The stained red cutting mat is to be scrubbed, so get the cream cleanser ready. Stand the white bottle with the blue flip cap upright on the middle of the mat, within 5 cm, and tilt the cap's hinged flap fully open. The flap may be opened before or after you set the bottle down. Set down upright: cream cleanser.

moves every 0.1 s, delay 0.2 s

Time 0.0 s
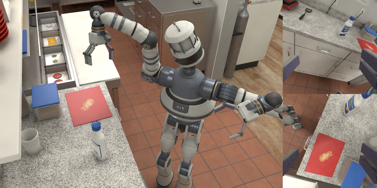C540 R449683530500596472427480434120e508660543 L584709450411543483466462586120e677729489

hold
R499502496499500499500 L495500501
R498506489498500497500 L487499503499500498500
R495512480497500495500 L477498506497500496500
R493517471495500492500 L467496509496500495500
R492521465494499491500 L460495511496500495500
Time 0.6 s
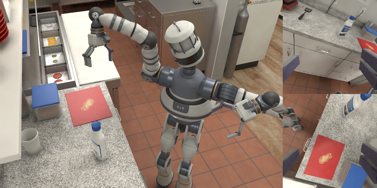C540 R448684527502595470427481435120e507661543 L580709451412545483465464586120e676727488

R491522462493499490500 L456495512495500495476
R491523460492500489500 L455495513495500495500
R490523459492500489500 L454496514495500494460
R490523459492500490500 L454495513495500494460
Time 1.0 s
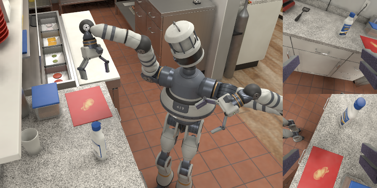C540 R445693512516591462425486435120e500664539 L563707456416551479462473588120e670715479

R491523459492500490500 L453495513495500495460
R491523460492500490500 L455495513495500495460
R490523460492500489500e471516496 L454495513495501494460
R491523460492500489500e471517497 L454495512495501494460
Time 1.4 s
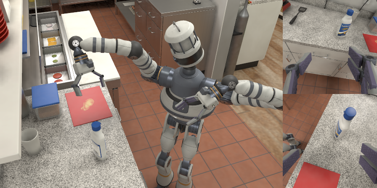C540 R441703494529583453423491436120e490669534 L544706461421557476460483590074e655696472

R493522459492500489500 L454495512495500495460
R500519462492500490500 L457495512495500495475
R509514467492500491500 L461493511495500496500
R513512475494501493500 L470495509496500497500
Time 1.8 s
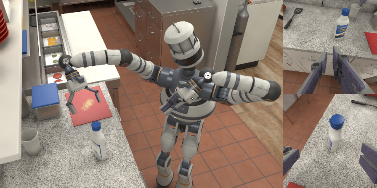C540 R437713477543572446423498436120e477678531 L524704467427562472459493591001e634681470

R512509483496501495500 L478498506497500498500
R508504490497500497500 L487499503
R504501496
hold
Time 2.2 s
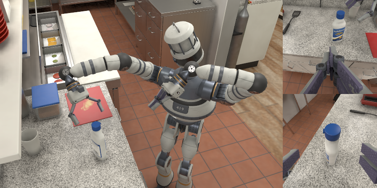C540 R442718467549564440423500437120e476682528 L512702470431565468459500591000e619673474

R500500500
R499500500500500500492
R500504498
R503510495501499501476
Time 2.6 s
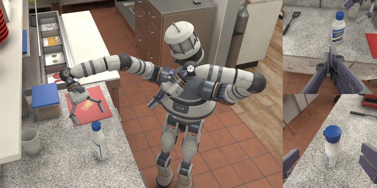C540 R442718467549563440423500437120e476682528 L512702470430564468459500591000e617673474

R505519491502498502500
R506526488502498502461
R507530487502498501500
R507529487502497502479
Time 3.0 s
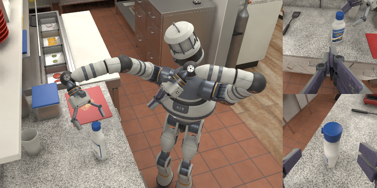C540 R444724464550565442424500435105e477683526 L512702470430564468459500591000e618673474

R507525488
R507521490501499501493
R507516492
R506513494500500500471
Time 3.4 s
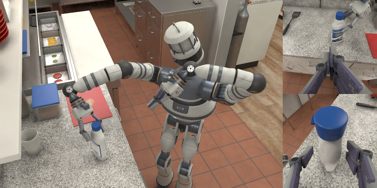C540 R447735459550567445426500433069e478688520 L512702470430564468459500591000e618673474

R504508496 L495502498
L487505495499501501500
R500497499500502500500 L478508492
R501490499500504500500 L473510490499501502500
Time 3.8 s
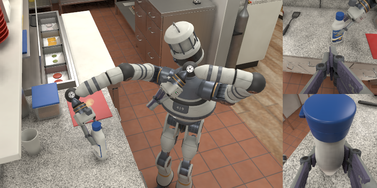C540 R449740457550567445426500432045e479690518 L510703470430564468459500591000e617673474

R509486498500507500500 L471510490499501503500
R521485498499511500500 L470510490498501504500
R531491497500512500500 L471510490498501504500
R533495498501511500500 L471511489499501503500
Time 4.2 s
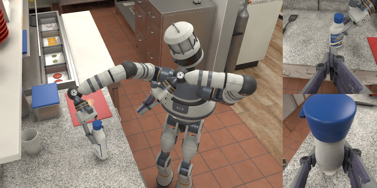C540 R451737456545567441421500439045e483687518 L498707466428562469460500592000e608674472

R527497498501509500500e534486503 L474510490499501503500
R519498499500506499500e522489506 L479508492499501503500
R511498500500503499500e509493506 L488504496
Re503497503 L495503498e497504497
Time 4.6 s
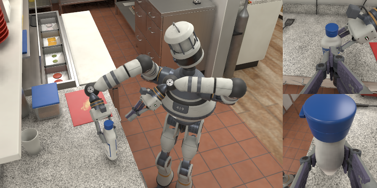C540 R464735454535567434412499453045e502678518 L487711462425559469462500592000e597677471

Le500503497
hold
hold
L497504499
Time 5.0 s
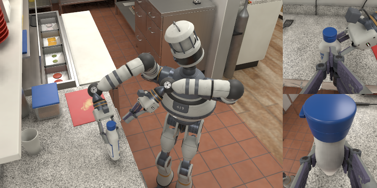C540 R466736454534567434411501454045e504677519 L484713461425558469462500592000e595679470

L491512495
L487515492499500501500
L487514492
L489509494
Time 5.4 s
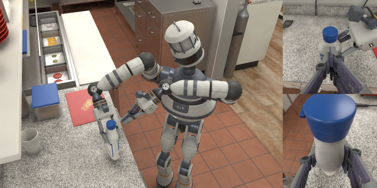C540 R465735454534567434411500454045e504676520 L482715459424557469462500592000e593680470

L490503496
L492499497
L496495498
L499492500
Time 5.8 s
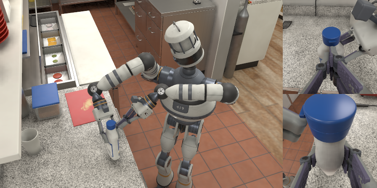C540 R465735454534567434411500454045e504676520 L477718457424557469462500593000e589682469

L500491500
L500491500
L500491499
L499488499
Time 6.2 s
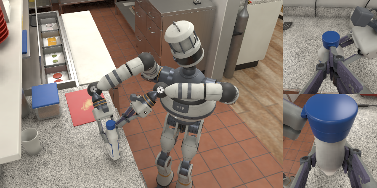C540 R465735454535567434411501454045e504676520 L476716457424557469462500593000e588682470

L497486499
L494483497
L490481494
L487487493
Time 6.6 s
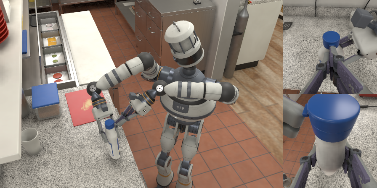C540 R465734454535566434411502455045e503676520 L476713457425558469462500593000e587682470

L485489492
L483489492
L481490491499500502500
L480491491498500504500
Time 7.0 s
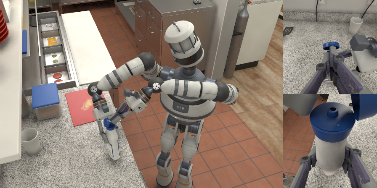C540 R465735454534567434411501454045e504676520 L470706453424557469462500593000e581684472

L480491490498500505500
L481492491498500505500
L482495492498500505500
L486499493498500504500
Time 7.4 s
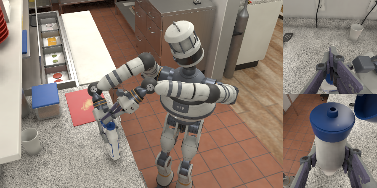C540 R465735454534567434411500454045e504676520 L461702449422553468462500593000e573688475

L491502495
L495503498
hold
hold
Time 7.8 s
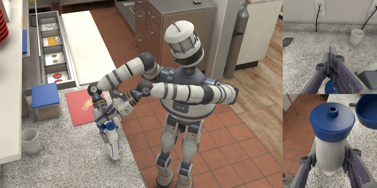C540 R465735454534567434411500454045e504676520 L456702447420550468463500593000e567691477

hold
L506493502500500499500
L512485505501500497500
L523480509502500495500
R500497502 L534481511503500494500
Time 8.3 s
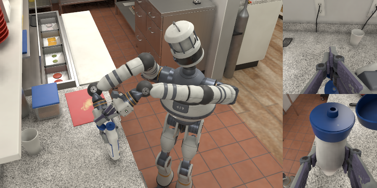C540 R465735454534567434411500454045e504677520 L457702447420550467462500593000e567691477

R498492506500501500500 L543486512503500493500
R495487513500503500500 L549494511503500493540
R489489526499508500500 L550503507503500492540
R483494538499513500500 L551510503504500492540
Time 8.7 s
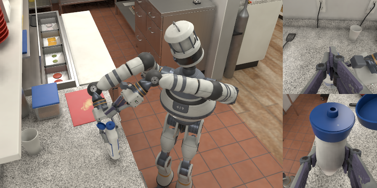C540 R465734455534567434411500454045e504676520 L470694451424557469462500593000e578683475

R479498545500516500500 L547514500504500492540
R478499547501517500500 L541515498503500493540
R477499548501517499500 L531513497503500494540
R477499548501517499500 L521508498502500496540
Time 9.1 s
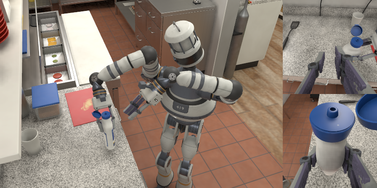C540 R459732469522566428404500470045e508670526 L491697452430565471462500592035e596679469

R477499549500518500500 L511504499501500497540
R477500549500518500500 L504501500501500498535
R477499549501518500500
R477500548501518499500e497498504 L500500501500500500500
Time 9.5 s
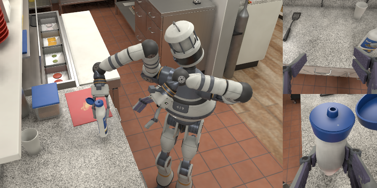C540 R449732490503566425400500496045e509665533 L500701451434570472462501593102e603680467

R477500549500518499500e494502497
R477500548500518500500e490507490 L501500500
R477499548501518500500e486510487
R477499548501518500500e484507492
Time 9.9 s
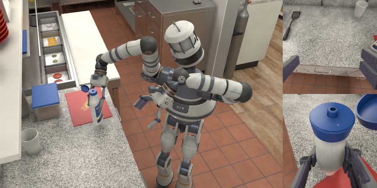C540 R439732511484566427402501522045e507664536 L500701452434570473462500593120e603680467

R477499549500518500500e480506495
R478500548500518500500e478505500
R479503543501516500500e480502505 L500500500
R482506537501514500500
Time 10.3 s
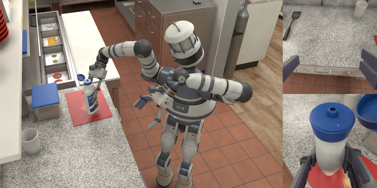C540 R430732531466566433412502547045e500667533 L500701452434570473462500593120e603680467

R488508527501511500500
R492507518500508501500
R496504509
R499500504500502500500
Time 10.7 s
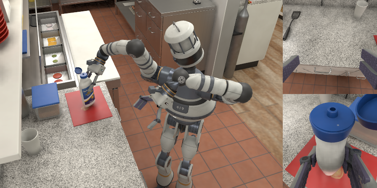C540 R423735547454567442423502563045e492667536 L500701451434570473462500593120e603680467

hold
hold
hold
hold
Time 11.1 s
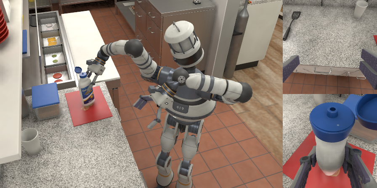C540 R421736549451567444426501567045e491668536 L500701451434570473462500593120e603680467

R501500500
R501502500
R501503500
R501503500
R501503500
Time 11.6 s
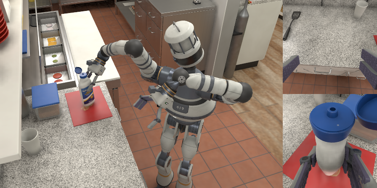C540 R422737549451567444425501567045e490668536 L500701451434570473462500593120e603680467

R501504501
R500504501
R500498500
hold
